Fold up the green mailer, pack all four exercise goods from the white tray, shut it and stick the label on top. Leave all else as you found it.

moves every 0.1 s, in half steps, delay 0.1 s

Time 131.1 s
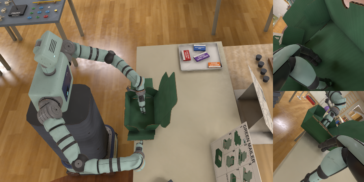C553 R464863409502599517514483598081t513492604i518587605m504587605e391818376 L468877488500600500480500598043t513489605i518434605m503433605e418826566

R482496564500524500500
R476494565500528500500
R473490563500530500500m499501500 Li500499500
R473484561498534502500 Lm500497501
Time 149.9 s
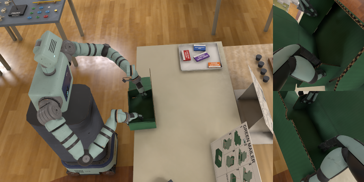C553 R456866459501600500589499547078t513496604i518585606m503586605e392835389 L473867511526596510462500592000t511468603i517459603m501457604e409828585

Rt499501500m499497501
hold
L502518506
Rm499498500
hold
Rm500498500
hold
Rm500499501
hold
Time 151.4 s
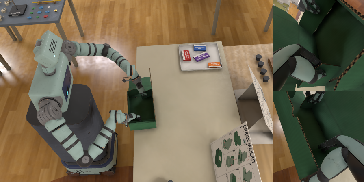C553 R452866457496600497584505554078t512496604i518585605m504589606e391832386 L473867511526596510462500592000t512468603i517459603m501457604e409828585

R502496488494464506500t501496500
R508498490496464504500m500496500
R510498490498464502500
R512498490498464502500
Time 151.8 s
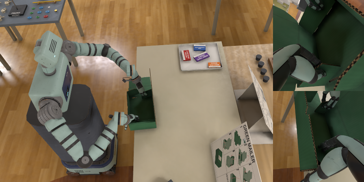C553 R451865454493599491566511574081t513492604i518585605m503588605e394827384 L473867511526596510462500592000t512468603i517459603m501457604e409828585

R514498492498464502500
R516500492500464500500m499496500
R522500493502464500500
R526500493502464500500
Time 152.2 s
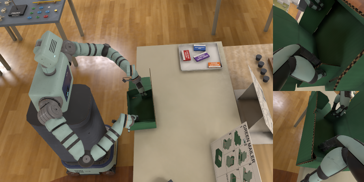C553 R454865452496599489542512590081t513492604i518585605m504587605e397824384 L473867511526596510462500592000t512468603i517459603m501457604e409828585

R532500495504464498500m499498501
R538502497506466498500m499499501
R544504499508466498500
R546504499510468498500
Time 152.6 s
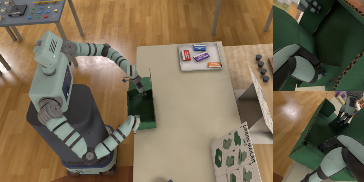C553 R461866451499600492516508598081t513492604i518585605m503586605e402823389 L473867511526596511462500592000t512468603i517459603m501457604e409828585

R528502499506482498500
R510500500m499499500
hold
Ri500502499
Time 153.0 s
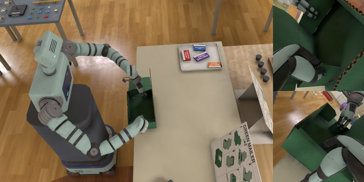C553 R467866451501600497501503600081t513492604i518586605m503586605e406823394 L473867512526596510462500592000t512468603i517459603m501457604e409828585

R500500502500500500500t500505500m500499500
R502500504t500510500m501500500
R504502504t500513500
R504502506t500512500
R504502508t500513500
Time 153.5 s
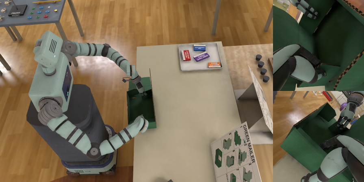C553 R467867451501600498501502600073t513500604i518585605m503586605e406823394 L473867511526596510462500592000t512468603i517459603m501457604e409828585

R504502506498500500500t500504500i500499500m500498500
R504502506t500503500i500497501m500497500
R504502506t500504500i500495501m500493500
R504502506500498500500t500505500i500495500
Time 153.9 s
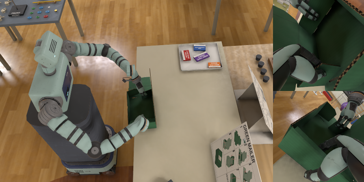C553 R468867453501600497500503600062t513509604i518583606m504585605e407823396 L473867511526596510462500592000t512468603i517459603m501457604e409828585

R504502508t500505500i499495500m500495500
R504502508t500504500i499495500m500496500
R504502506t500504500i499496500m500496500
R502504506i500496500
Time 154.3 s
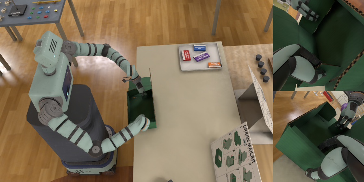C553 R469868454501600497499503600052t513515604i518579606m504579605e408823397 L473867511526596510462500592000t512468603i517459603m501457604e409828585

R502504506t500503500i500496500m500497500
R504502506t500503499i500496499m500497500
R504502506t500503499m500497500
R504502506t500503499i500497500m500497500
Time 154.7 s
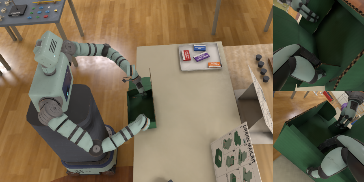C553 R469868455501600497499503600045t513518604i518575606m504576605e409824398 L473867511526596510462500592000t512468603i517459603m501457604e409828585

Rt500506499i500496500m500497500
R502500504t500508499i500496500
Rt499509499i499496500m500497500
R502500504500498500500t499511498i499495500m500497500
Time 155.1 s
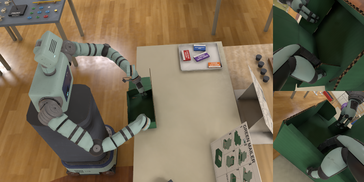C553 R469869456501600497499503600043t514517604i518573605m504573605e409824399 L473867511526596511462500592000t512468603i517459603m501457604e409828585

Rt499512498i499494500m500496500
Rt499513498i500494500
Rt499515497i500494500m500496500
R500498504t499516496i500494499
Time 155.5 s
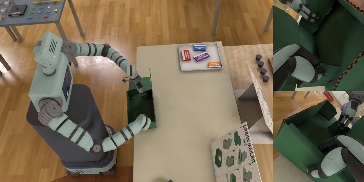C553 R470869455501600497499503600040t514518604i517570606m504571605e409824399 L473867511526596511462500592000t512468603i517459603m501457604e409828585

R500500500t499517496i500494500
R500500498t500519495i500492499m500495499
R502500498t500519495i500492499m500494499
R502500496t500518495i500490499m500494499
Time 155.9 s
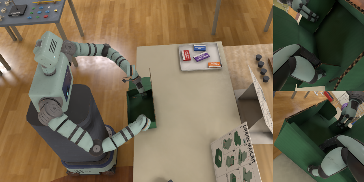C553 R469869454501600497499503600033t514523604i518567605m504569605e409824398 L473867511526596511462500592000t512468603i517459603m501457604e409828585

R500500496t500518494i500490499m500494499
R500500498t500518494i500490498m500494499
Rt500518494i500490498m500494499
Rt501517494i500490498m500495499
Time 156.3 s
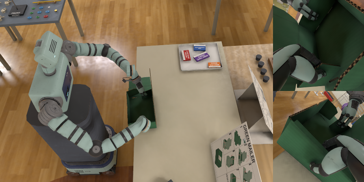C553 R470869453501600497499503600019t514530602i518561605m504562604e408824398 L473867511526596511462500592000t512468603i517459603m501457604e409828585

Rt501518493i499490498m500495499 L500518506
R500498506t501520492i499491498m500495499
Rt501521491i499491498m500495499
Rt501522490i500491497m500495499
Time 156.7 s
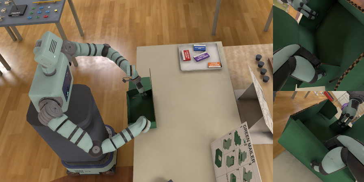C553 R470869452501600497499503600011t514533602i517555604m504557603e408824397 L473867511526596511462500592000t512468603i517459603m501458604e409828585

R500498504498500500500t501520491i500490497m500495499
R500498502t502521490i500490497m500495499
R500500500496500500500t502522489i500489496m500494498
R502502498t502522488i499487495m500492497
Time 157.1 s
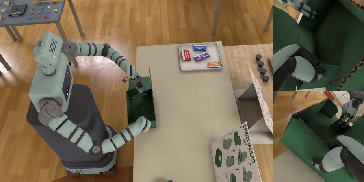C553 R470869452501600496499504600004t513537602i518554604m504555603e408824397 L473867511526596511462500592000t512467603i517458604m502458604e409828586

R502504496496500500500t502523488i499485495m500491497
R500504494t502523487i499484494m500490497
Ri500483493m500490496
Rt503523486i500482493m500489495
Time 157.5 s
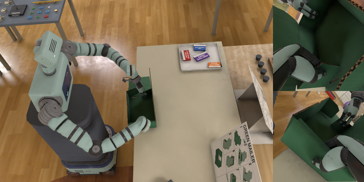C553 R469869451502600494499506600004t513539602i517555604m504556604e408823397 L473867512526596510462500592000t512467603i517459604m501458604e409828585

hold
hold
R502508494504500502500t502519490i499486495m500491497
R500518494516500504500t501513494i499490497m500493498
R500522494522498503500t500508497i500493498m500494499
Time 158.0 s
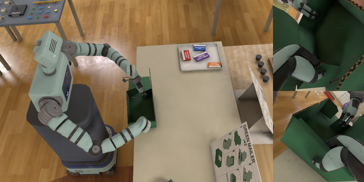C553 R470870451501600498498502600004t513539602i518555604m504555604e408823397 L473867512526596510462500592000t512467603i517459604m501458604e409828585

R500520494512498504500t501508497i500494498m500497500
Rt501506498i500495499m500498500
Rt501504498i500496499
R500514496t501503499
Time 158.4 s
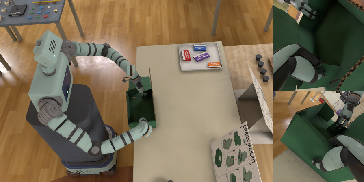C553 R470871451499600507498493600005t513539602i518556604m503557604e407826398 L473867512526596510462500592000t512467603i517459604m502458604e409828585

R500514498t501502499i500496499
R498512498
R498512498t500502500i499497500
R500512498m500498500
